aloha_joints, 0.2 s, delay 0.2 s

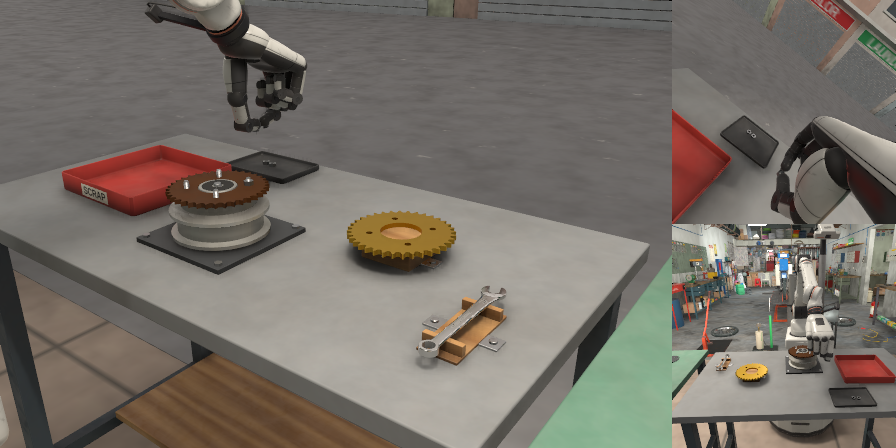R joints -6 17 98 -2 30 -15, 726 99 116, 4 2 -100, 99 15 4, 0, tips 25 52 154, 26 79 157, 9 64 90, -14 61 80, -31 59 73. Torso joints 409. Base. Camera 18 -751 409, 66 64 -39, 69 -73 -1
[-0.098, 0.291, 1.709, -0.027, 0.525, -0.265, 0.00, 0.025, 0.052, 0.154, 0.026, 0.079, 0.157, 0.009, 0.064, 0.090, -0.014, 0.061, 0.080, -0.031, 0.059, 0.073, 0.409, 0.000, 0.000, 0.000]

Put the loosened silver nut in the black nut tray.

[-0.200, 0.381, 1.584, -0.532, 0.616, 0.406, 0.00, 0.026, 0.055, 0.152, 0.027, 0.076, 0.155, 0.009, 0.064, 0.090, -0.014, 0.061, 0.080, -0.030, 0.059, 0.074, 0.409, 0.000, 0.000, 0.000]
